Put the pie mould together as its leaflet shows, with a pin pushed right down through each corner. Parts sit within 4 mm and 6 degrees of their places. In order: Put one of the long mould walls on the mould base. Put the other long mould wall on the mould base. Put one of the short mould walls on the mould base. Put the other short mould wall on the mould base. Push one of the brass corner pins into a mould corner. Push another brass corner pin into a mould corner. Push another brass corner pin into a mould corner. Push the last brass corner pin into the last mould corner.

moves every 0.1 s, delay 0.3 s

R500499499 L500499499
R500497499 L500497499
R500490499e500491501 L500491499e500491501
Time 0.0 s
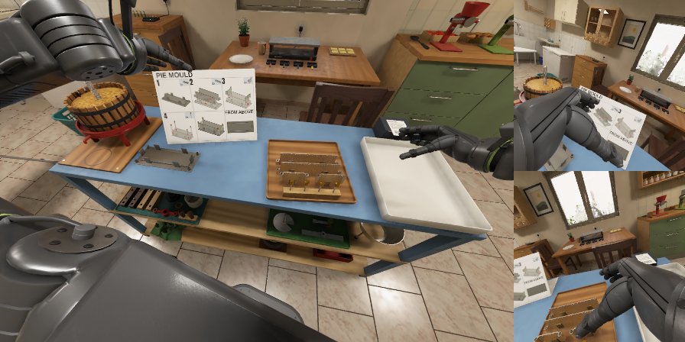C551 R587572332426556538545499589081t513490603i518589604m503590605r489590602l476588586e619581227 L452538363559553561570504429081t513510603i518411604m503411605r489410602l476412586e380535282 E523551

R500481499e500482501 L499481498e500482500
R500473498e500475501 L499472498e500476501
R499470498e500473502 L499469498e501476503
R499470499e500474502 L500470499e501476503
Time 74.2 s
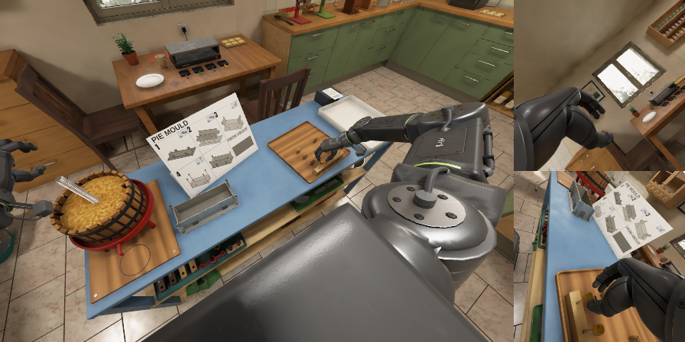C555 R572654376500600499402500520018t513524605i520554606m505555606r491533556l482533550e596562317 L373578315471561573522579443032t513483605i520438606m505439605r492466555l482467550e375558196 E469555

Rt500503500m500494500
Ri500497499m500498499
R500500499t501509497i499496498m500497498r500500499l500500499
Rt501515495i499494497m500496497r500500497l500500498
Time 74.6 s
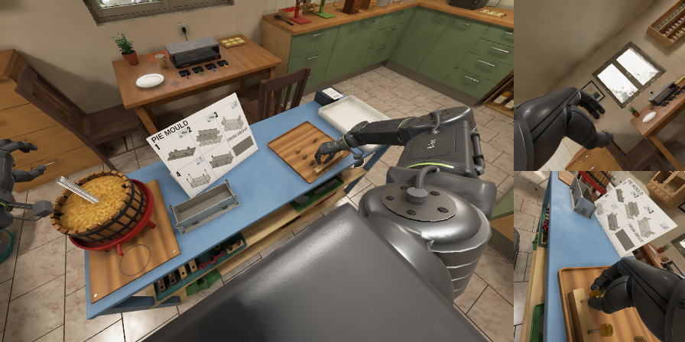C555 R572657376500600499402500520009t513527605i520549606m505548606r491533556l482533550e594565319 L373578315471561573522579443032t513483605i520438606m505439605r492466555l482467550e375558196 E469555

Rt502518493i498492497m499493496l501500498
Rt502516494i498491497l501500498
Rr500500498l501501498
R500497499i498489496r500500498
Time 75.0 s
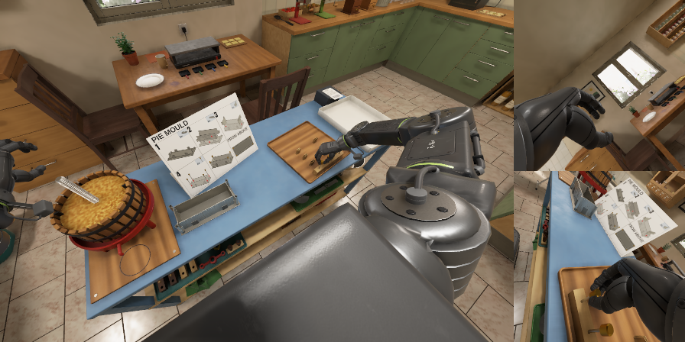C555 R572658376500600499402500520007t513529605i520548606m506548605r491533554l482533549e594565319 L373578315471561573522579443032t513483605i520438606m505439605r492466555l482467550e375558196 E469555

R500488499r500500498l500500498
R500476499
R500463499r500500498l500500498
R498454499500500500500
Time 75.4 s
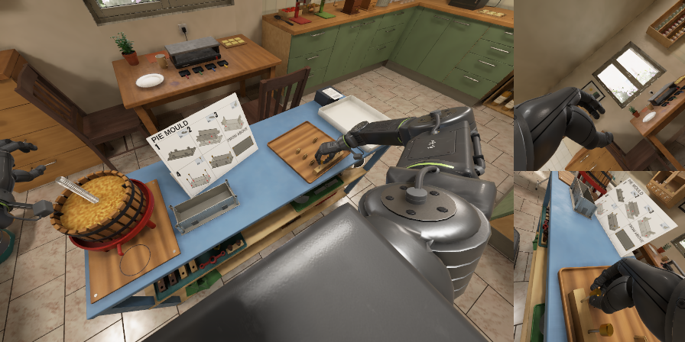C555 R572658376500600499402500520005t513530604i520548606m505547605r491533552l482534547e594565319 L373578315471561573522579443032t513483605i520438606m505439605r492466555l482467550e375558196 E469555

R491451496500501500500
R481453492499502500500r500501498l500501498
R464461487499503500500
R449470482500504500500
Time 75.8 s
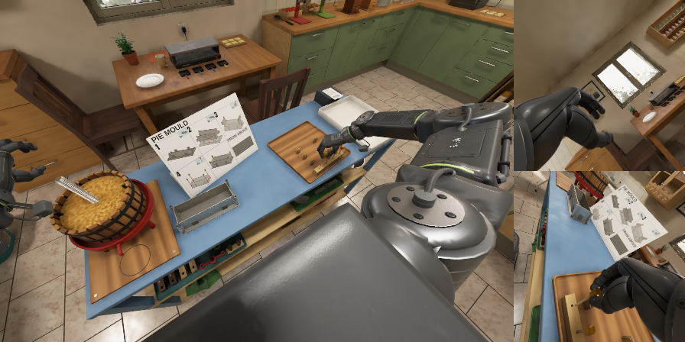C555 R572645375500600500402500521005t513530604i521548606m504547605r492533550l482534545e599559314 L373578315471561573522579443032t513483605i520438606m505439605r492466555l482467550e375558196 E469555

R436479478500505500500
R428485475500505501500m500494498r500501499
R425489473500505501500
R424491473500504501500
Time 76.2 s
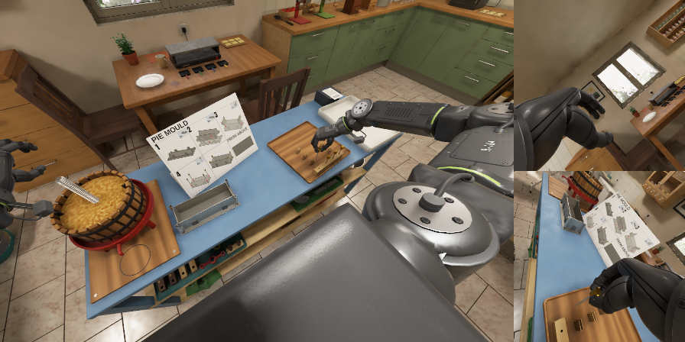C555 R561633372501600499403501524005t513530604i521548606m504547605r492534548l482535543e604554308 L373578315471561573522579443032t513483605i520438606m505439605r492466555l482467550e375558196 E469555

R424492473500504501500
R424493473500504501500
R424494473500504501500
R424494473500505501500
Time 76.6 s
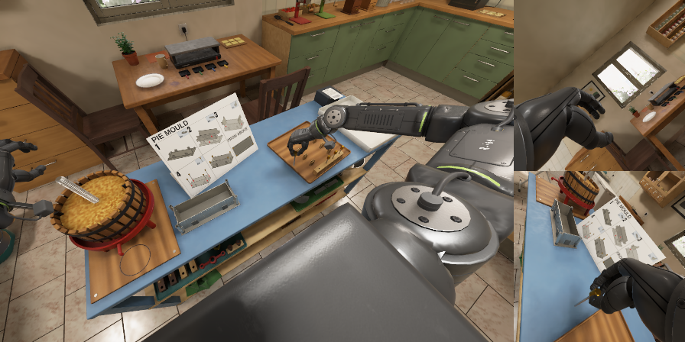C555 R532628363501600499405502530005t513530604i521548606m504547605r492535547l482535543e603554309 L373578315471561573522579443032t513483605i520438606m505439605r492466555l482467550e375558196 E469555

R424495473500505501500
R424495473500504501500
R424496473501504501500i497488495r500501499
R424496473501504501500
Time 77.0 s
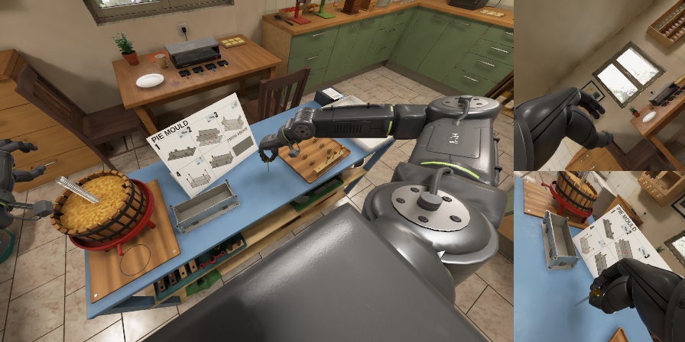C555 R505626353501600499406502535005t513530604i521548606m504547605r492535547l482535543e594558319 L373578315471561573522579443032t513483605i520438606m505439605r492466555l482467550e375558196 E469555

R424497473501505501500
R425498473500505501500e427521522
R425499473500504501500e423516517
R425499473500504500500
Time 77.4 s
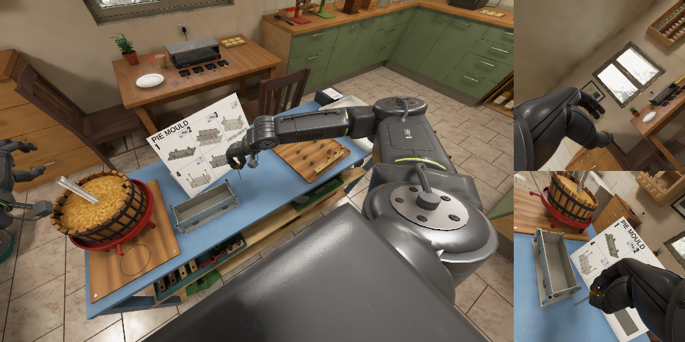C555 R481625345501600499408501538005t513530604i521548606m504546605r492536547l482535543e576566332 L373578315471562573522579443032t513483605i520438606m505439605r492466555l482467550e375558196 E469555

R425500473501504500500
R425501474501505501500
R427504474501505501500
R430507475500505501500e425509481
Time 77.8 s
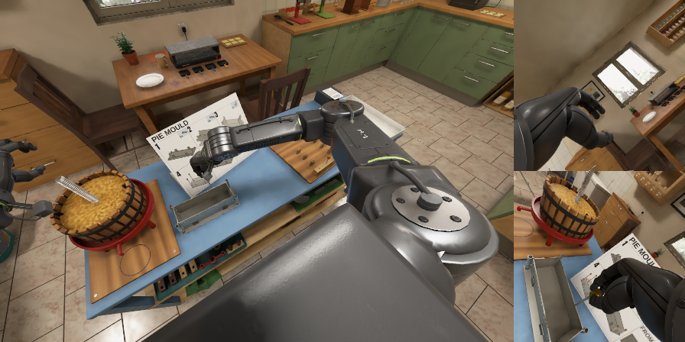C555 R451625335501600499410501544005t512530604i521548606m504546605r492536547l482535543e550573338 L373578315471562573522579443032t513483605i520438606m505439605r492466555l482467550e376558196 E469555

R440511478500505500500
R453514483501505500500
R471514489
R486512495501502501500
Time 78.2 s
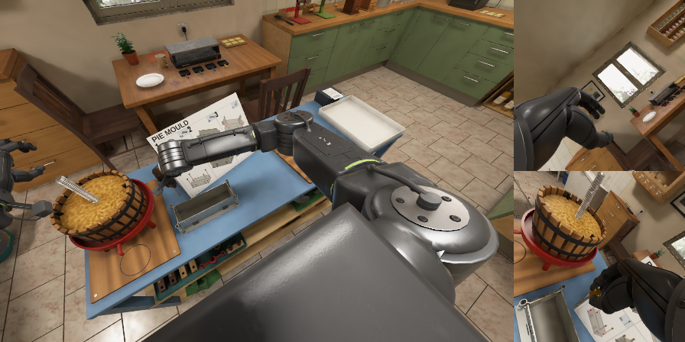C555 R425626326501600499413501549005t512530604i521548606m504546605r492536547l482535543e522577335 L373578315471561573522579443032t513483605i520438606m505439605r492466555l482467550e376558196 E469555

R496508499
R501504500
hold
hold
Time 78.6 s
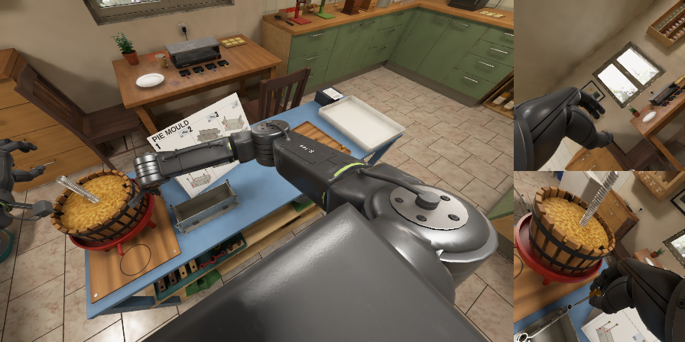C555 R414631322501600500415501552005t512530604i521548606m504546605r492536547l482535543e509580329 L373578315471561573522579443032t513483605i520438606m505439605r492466555l482467550e376558196 E469555

hold
hold
hold
R503500501
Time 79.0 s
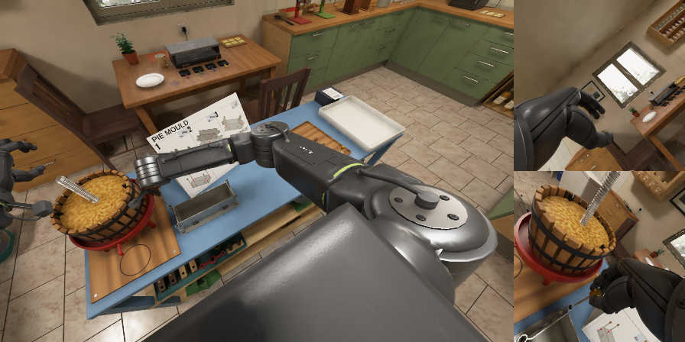C555 R414632322500600500415500552005t512530604i521548606m504546605r492536547l482535543e508580328 L373578315471561573522579443032t513483605i520438606m505439605r492466555l482467550e376558196 E469555

hold
hold
R502499500
hold
hold
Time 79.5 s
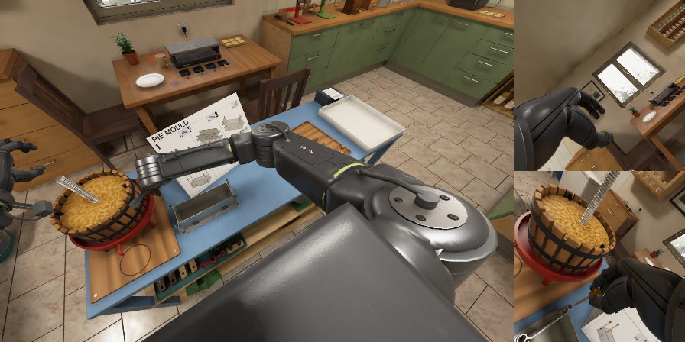C555 R414632323500600500415500552005t512530604i521548606m504546605r492536547l482535543e508581328 L373578315471561573522579443032t513483605i520438606m505439605r492466555l482467550e376558196 E469555

R502507500501500501500
R503514500502500503500
R503519501503500504500
R503519500
R502516500502500502500
R502514500
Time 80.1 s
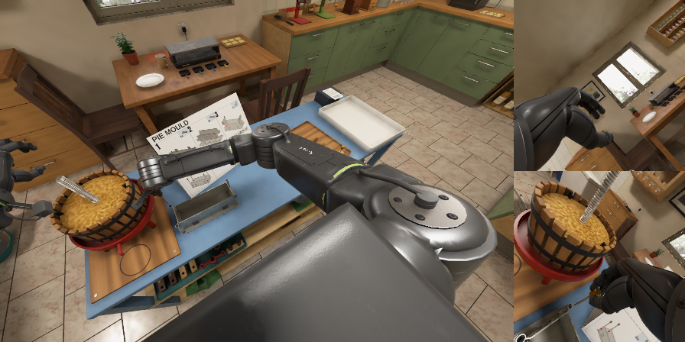C555 R415633323500600501415499552005t512530604i521548606m504546605r492536547l482535543e509582328 L373578315471561573522579443032t513483605i520438606m505439605r492466555l482467550e376558196 E469555

R502515500
R502518499500500501500e498507495
R502521499t504515495i496488495e497508494
R502523499e497508493
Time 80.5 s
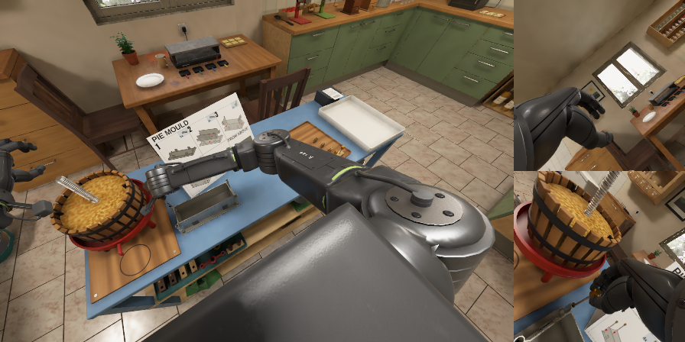C555 R415640323496600503415495552005t512530604i521548606m504546605r492536547l482535543e510586326 L373578315471561573522579443032t513483605i520438606m505439605r492466555l482467550e376558196 E469555

R502524499
R502524499
R502521500t501516495i499489496m501496498
R502517499
